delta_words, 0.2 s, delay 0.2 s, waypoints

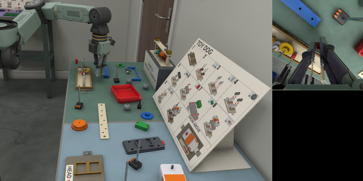R -124 449 1014, 1 100 0, 75 0 -66, 9. Base. Camera 497, 5 46 89, 100 -10 0

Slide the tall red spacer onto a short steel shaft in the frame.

R left 46 up 65 near 10 ccw 15 close 9 B500500500
